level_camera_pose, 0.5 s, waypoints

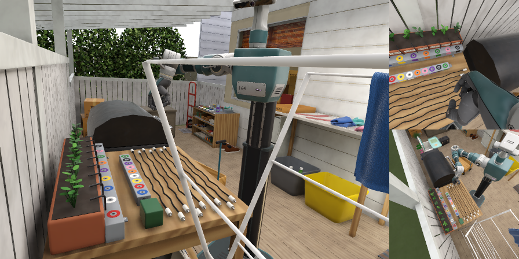R -131 177 1014, 35 86 -37, -84 46 29, 9, tips 18 29 106, 18 63 107, 6 43 74, -10 40 66, -21 39 59. Base. Camera 421, 2 25 97, 100 -6 0
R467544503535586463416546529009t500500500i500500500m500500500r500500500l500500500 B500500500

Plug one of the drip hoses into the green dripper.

R467551508525584452442552562009t499500500i499502501m500500501
